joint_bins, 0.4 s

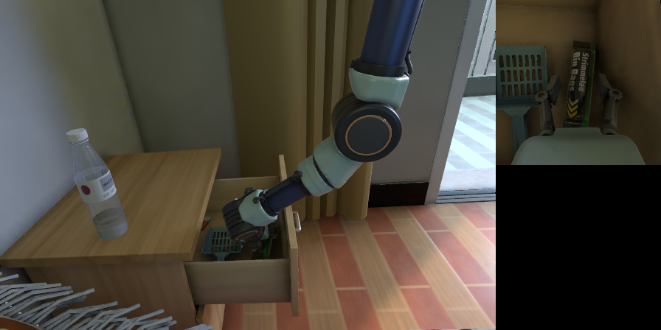R joints 38 1 54 -46 -65 -75, 109 -279 51, -43 -49 -76, -84 52 13, 63. Torso joints 17. Base. Camera 398 298 616, -38 -80 -46, -88 47 -9

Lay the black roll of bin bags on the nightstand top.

131 137 107 129 131 154 167 128 128 128 128
